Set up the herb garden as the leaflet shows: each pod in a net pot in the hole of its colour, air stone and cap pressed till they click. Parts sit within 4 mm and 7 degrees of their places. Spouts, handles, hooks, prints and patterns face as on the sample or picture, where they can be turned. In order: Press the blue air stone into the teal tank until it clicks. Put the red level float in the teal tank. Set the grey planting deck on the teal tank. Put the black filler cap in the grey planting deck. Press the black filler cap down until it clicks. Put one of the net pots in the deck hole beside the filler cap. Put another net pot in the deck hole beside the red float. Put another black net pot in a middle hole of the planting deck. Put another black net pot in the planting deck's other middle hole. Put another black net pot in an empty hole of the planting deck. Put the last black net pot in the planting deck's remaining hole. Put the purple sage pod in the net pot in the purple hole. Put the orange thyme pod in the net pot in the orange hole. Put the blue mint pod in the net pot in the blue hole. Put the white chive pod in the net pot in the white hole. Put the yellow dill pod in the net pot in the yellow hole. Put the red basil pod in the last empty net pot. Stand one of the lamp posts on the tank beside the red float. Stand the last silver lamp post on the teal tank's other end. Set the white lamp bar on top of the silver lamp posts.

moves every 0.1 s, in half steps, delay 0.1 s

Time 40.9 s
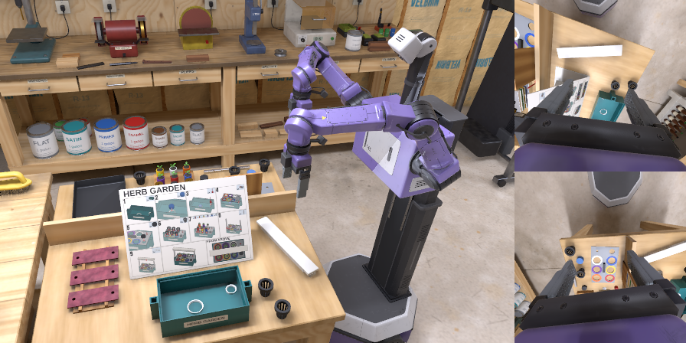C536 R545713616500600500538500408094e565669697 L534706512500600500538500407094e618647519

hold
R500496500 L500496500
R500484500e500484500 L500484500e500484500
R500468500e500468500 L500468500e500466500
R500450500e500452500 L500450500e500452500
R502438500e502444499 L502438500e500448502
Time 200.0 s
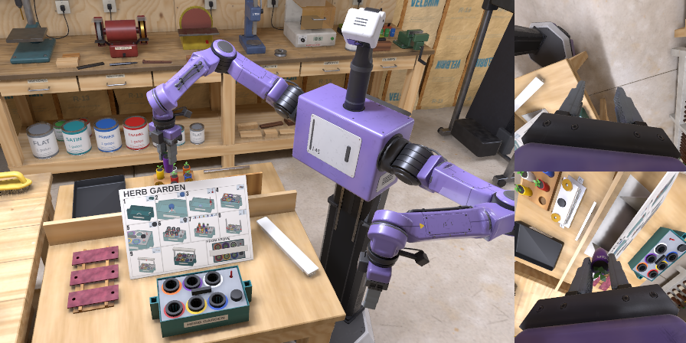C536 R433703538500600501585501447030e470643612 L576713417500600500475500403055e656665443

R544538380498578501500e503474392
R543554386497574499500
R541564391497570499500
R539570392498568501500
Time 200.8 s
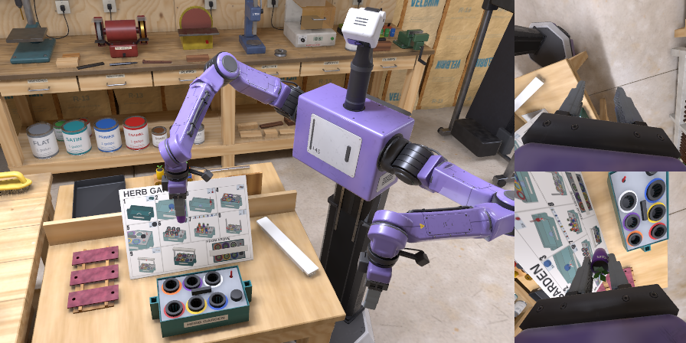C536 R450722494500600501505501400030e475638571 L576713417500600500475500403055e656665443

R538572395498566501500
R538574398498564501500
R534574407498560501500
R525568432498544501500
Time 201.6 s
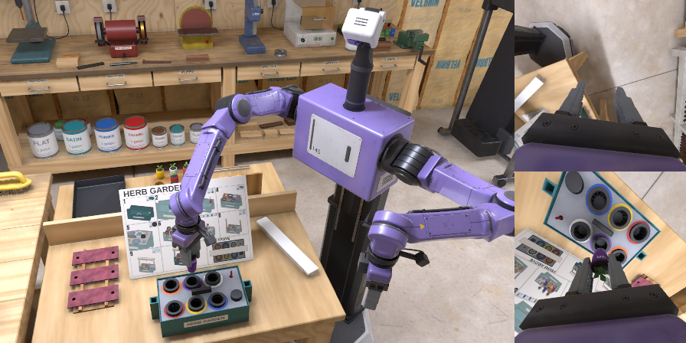C536 R460744469501600501451501413030e486657541 L576713417500600500475500403055e656665443

R500502500
hold
hold
hold
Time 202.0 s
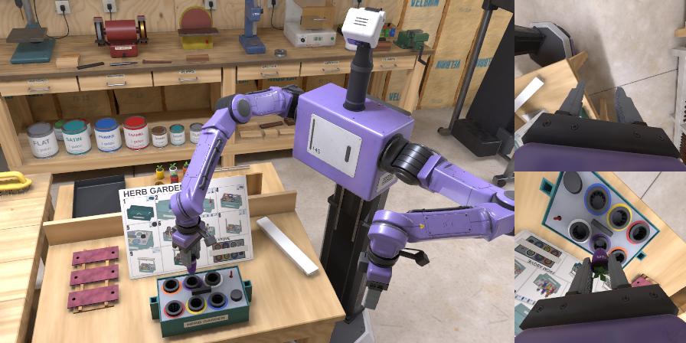C536 R460745468500600500451500413030e486657541 L576713417500600500475500403055e656665443

hold
hold
R499522503
R499544503
R499564503e493546490
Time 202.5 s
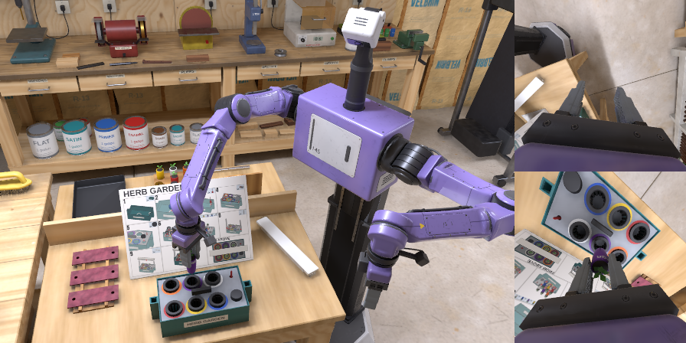C536 R459746469500600500451500413030e486658541 L576713417500600500475500403055e656665443

R500568500500502500500
R500562500
R500550500
R500542500
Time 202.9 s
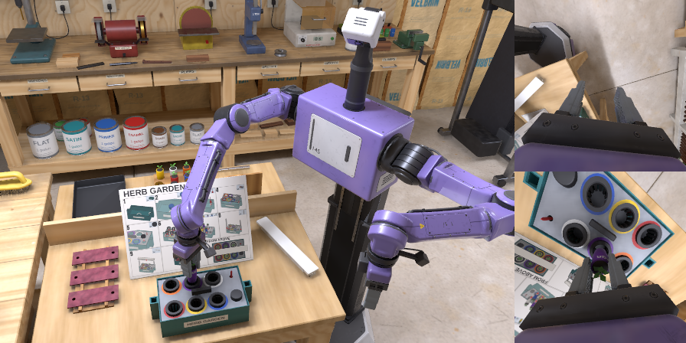C536 R459758469500600500450500413030e485666540 L576713417500600500475500403055e656665443

R501540502
R500536500
R500530500
R500520500
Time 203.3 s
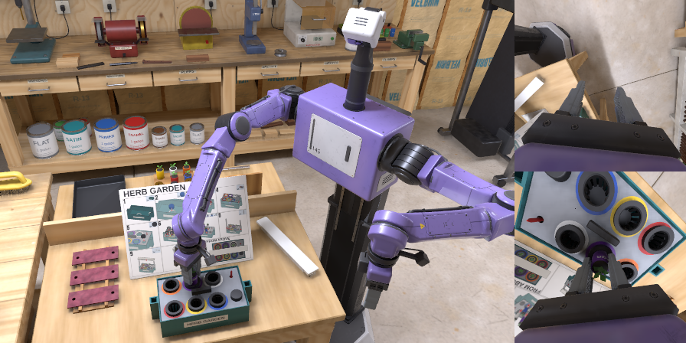C536 R459765469500600500450500413030e486671538 L576713417500600500475500403055e656665443

hold
hold
hold
R500500500500500500513
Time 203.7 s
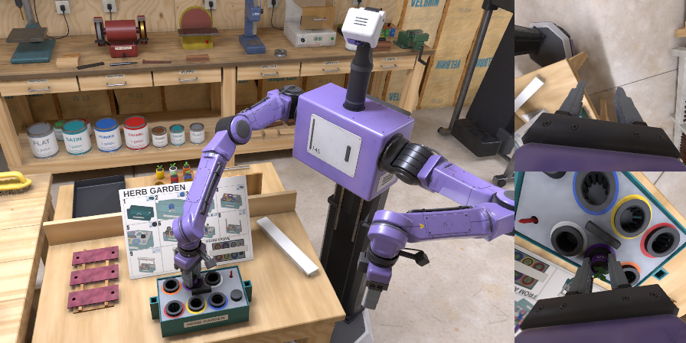C536 R459767469500600500450500413030e486673538 L576713417500600500475500403055e656664443

hold
hold
hold
R500486500
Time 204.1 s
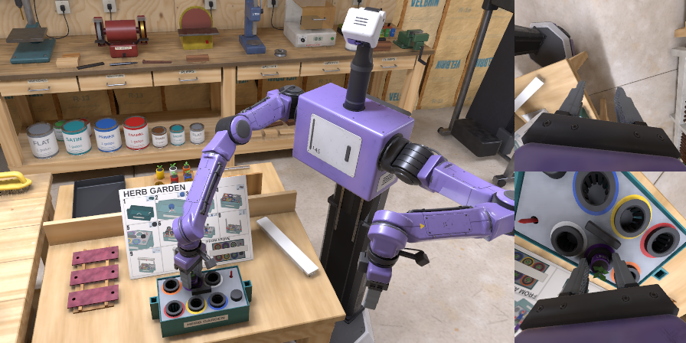C536 R459767469500600500450500413043e486673538 L576713417500600500475500403055e656665443

R500464500
R497434504500496500500
R499410510500492500500
R494402531501478502500
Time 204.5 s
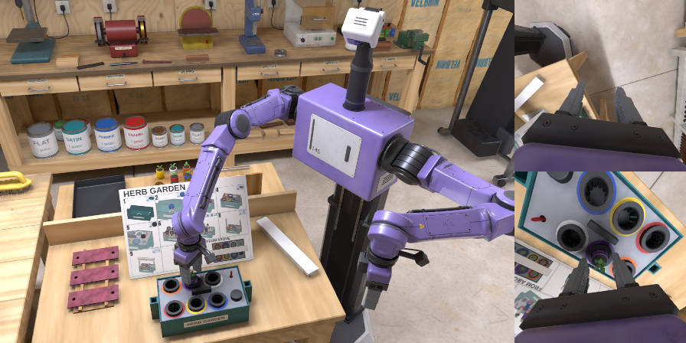C536 R459760469500600500451500413043e486669539 L576713417500600500475500403055e656664443

R489406563502458504500e468400563
R482414589503440505503e459400588
R481418604503428505500
R479420607503424505500
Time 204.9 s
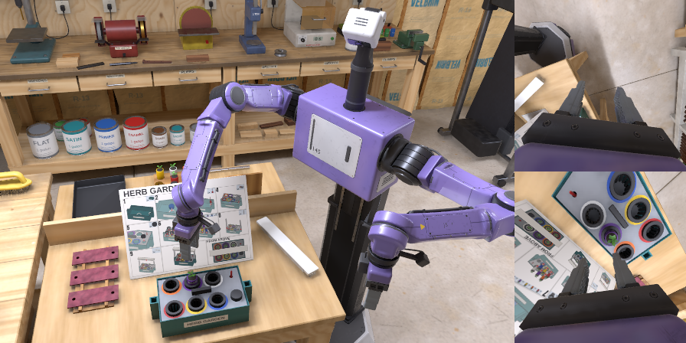C536 R457746478497600500471499404044e481651548 L576713417500600500475500403055e656665443

R481420608501424506500
R480420606501424506500
R480422606499424507500e477456638
R480422606499422507500e479474646
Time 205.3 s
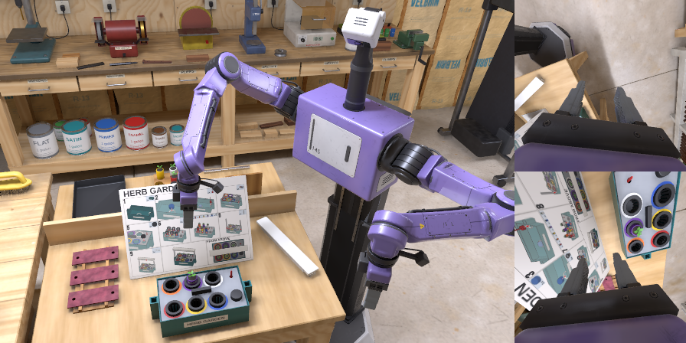C536 R453729499493600498522499403046e476637569 L576713417500600500475500403055e656665443

R480422606498424505500e485490652
R479422605498424505500e492506652
R479424605497424506500
R480426606497422506500
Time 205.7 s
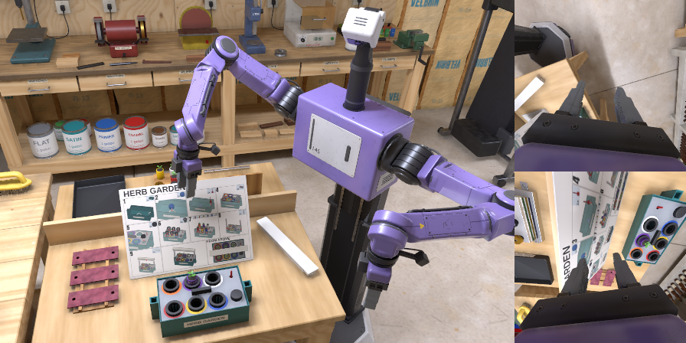C536 R450717515491599493559499420046e473634596 L576713417500600500475500403055e656665443

R481432611496420505500
R481446615495416503500e509596643
R481466620495410503500e506644633
R481490624492408502500e514668613
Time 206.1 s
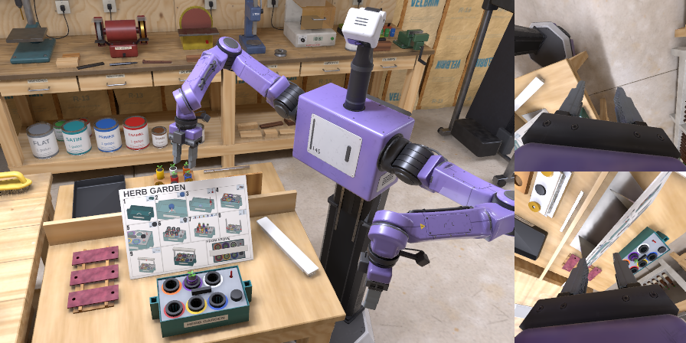C536 R447704537494598483593500463046e474644623 L576713417500600500475500403055e656665443

R478512628492410502500
R479536625494412501500
R483554619496414500500e542626548
R484570613495418498500
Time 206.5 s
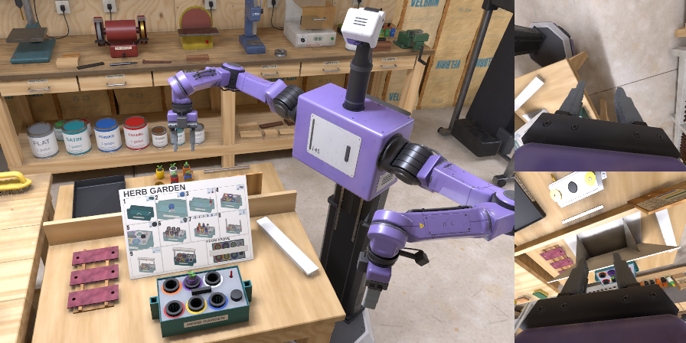C536 R443705557502597477599500511046e478673642 L576713417500600500475500403055e656665443

R485578611495422496500
R487582610495424496500e545566524
R487584610497424495500e540550519
R488584611497424495500e535538515
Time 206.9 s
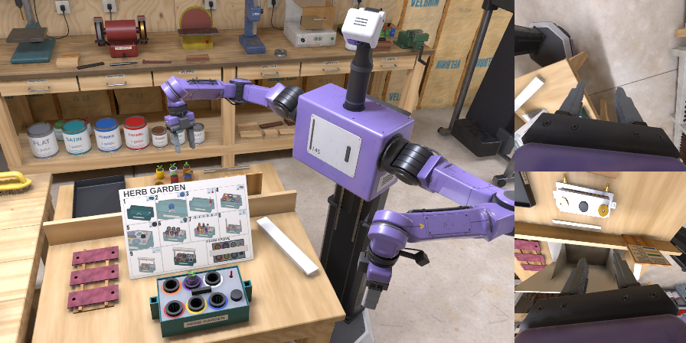C536 R440719578516596478578501562046e486691647 L576713417500600500475500403055e656665443

R488584611497424495500e527524512
R486584612497424495500e519512510
R486584612499424494500e514504508
R485582615499424494500e507500505
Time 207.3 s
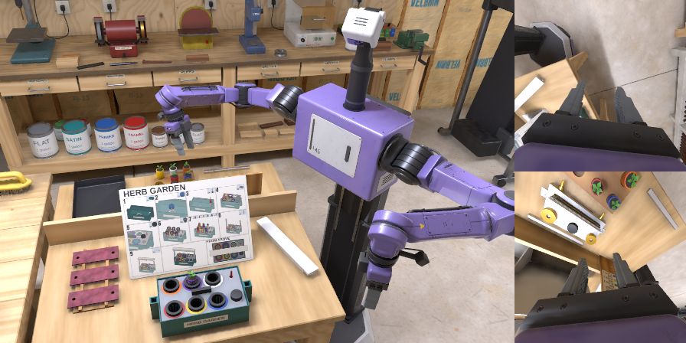C536 R438732595527595485547501588046e492696650 L576713417500600500475500403055e656665443

R485582615501424493500e504498503
R486584612501426493500e500502500
R486584608502428495500e499506498
R488578586502442495500
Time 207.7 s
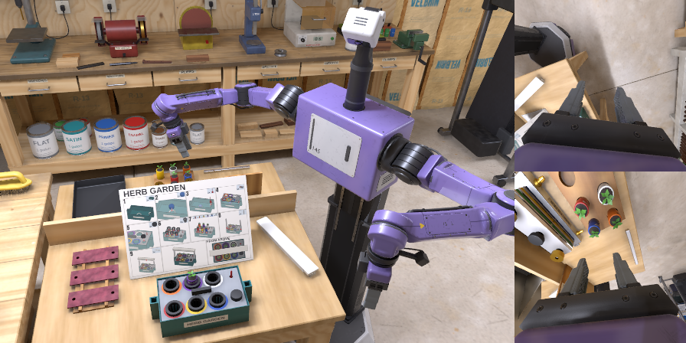C536 R435748617536593500497501600046e493696650 L576713417500600500475500403055e656664443

R492566557503462496500
R496550530502482499500
R500530512
R500514504501498502500
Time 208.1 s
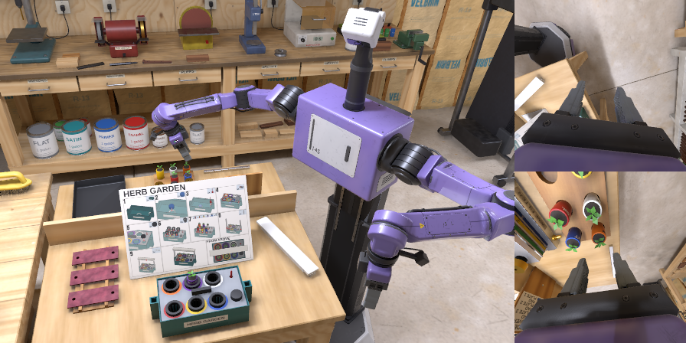C536 R434760627537593509475501597046e493699649 L576713417500600500475500403055e656665443

hold
hold
hold
R498520501
R498540501e493500495
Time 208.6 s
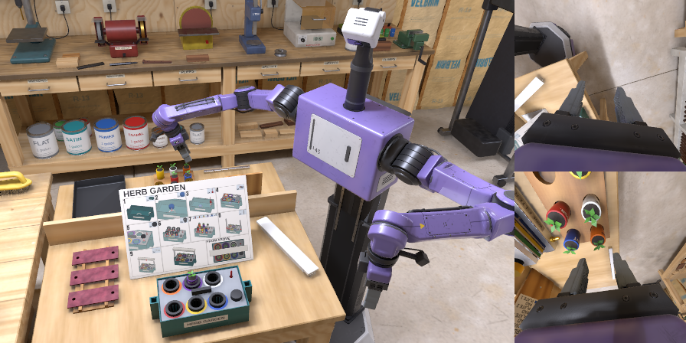C536 R434761627536593509475500597046e493700649 L576713417500600500475500403055e656665443

R498560501
R498564501
R500556500
R500542500
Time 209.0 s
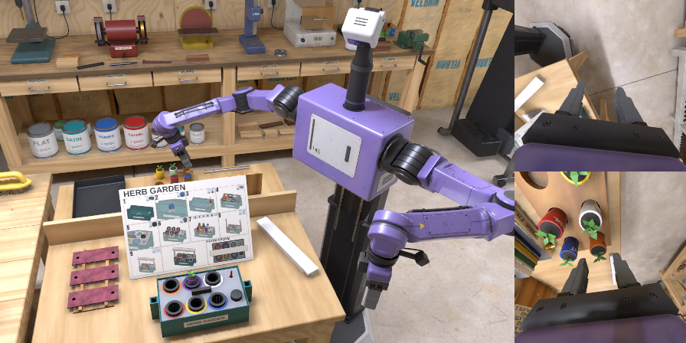C536 R433769627537593509475500597046e492701647 L576713417500600500475500403055e656665443

R500524500
hold
hold
hold
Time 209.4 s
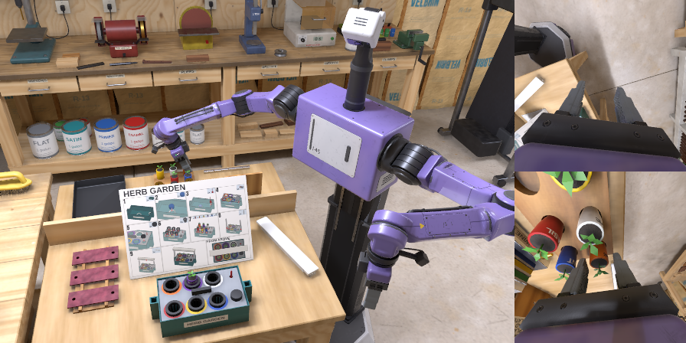C536 R433775627536593509475500597046e491703646 L576713417500600500475500403055e656665443

R500500500500500500481
hold
hold
hold
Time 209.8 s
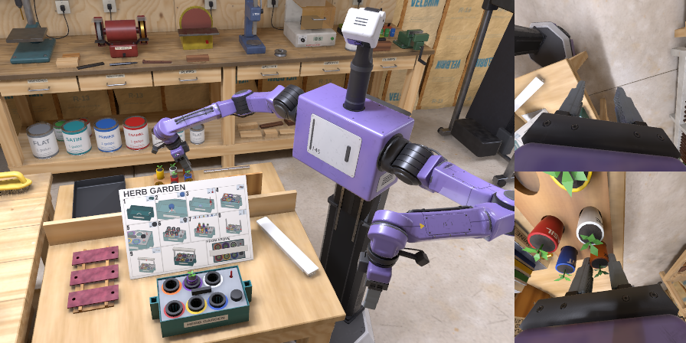C536 R433775627536593509475500597030e491703646 L576713417500600500475500403055e656665443

R500496500
R500476500
R500450500
R500422500
R502406499
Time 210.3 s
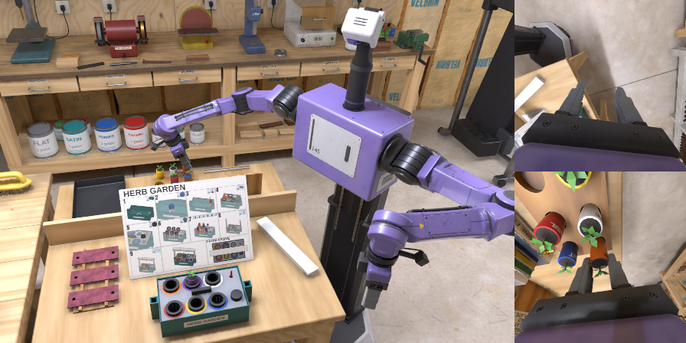C536 R433770627536593509475500597030e491701647 L576713417500600500475500403055e656665443

R502396492500504500500
R506396478502512499500
R515402448501528497500
R524414419501544497500
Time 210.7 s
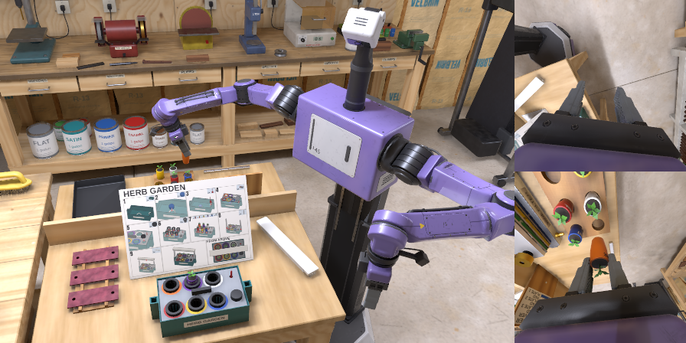C536 R434752625536593508479500598030e492693651 L576713417500600500475500403055e656665443

R530420400499556498500
R532424392499560498500
R531424390499562498500
R531424390499562498500
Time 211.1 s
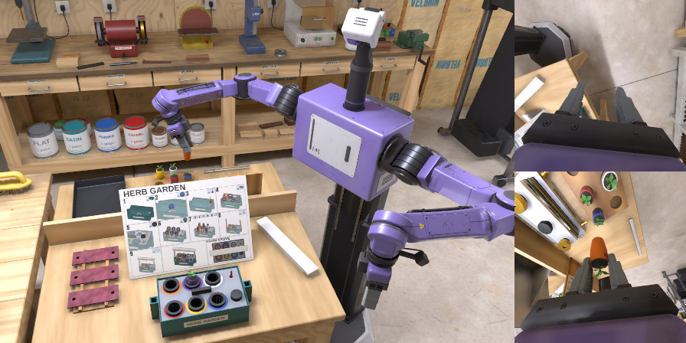C536 R439738607537593496512500599030e492688652 L576713417500600500475500403055e656665443

R529424391499562498500
R529424391499562498500
R529424391499560498500
R529426391499560498500
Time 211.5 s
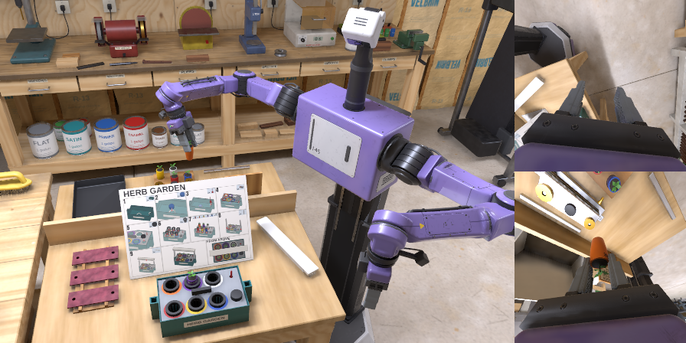C536 R444724588533593483547500588030e490684652 L576713417500600500475500403055e656665443

R528426392499560498500
R526426393500562500500
R525428391498562501500
R523432387498564501500
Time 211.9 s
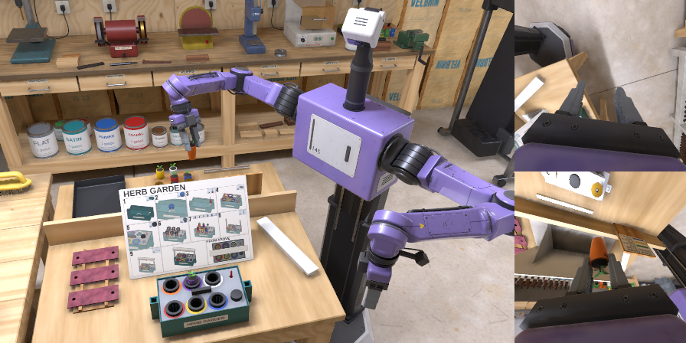C536 R449711569524593472576500565030e487681649 L576713417500600500475500403055e656665443

R520444382497566499500
R515456376497570499500
R507476371497572499500
R502494369498572501500
